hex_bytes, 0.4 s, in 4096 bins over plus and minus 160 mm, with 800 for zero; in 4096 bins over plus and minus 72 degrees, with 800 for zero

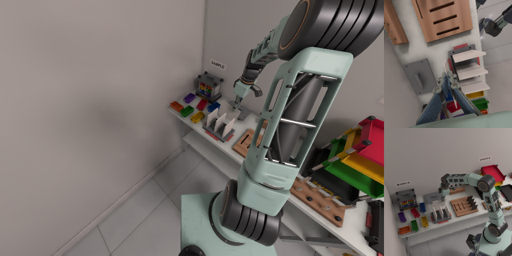R 251 507 553, -3 100 5, -70 2 -71, 2. Base. Camera 647, 0 78 63, 100 0 0

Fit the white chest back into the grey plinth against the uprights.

7FF8F98CF7FF7FC801FFF800800800
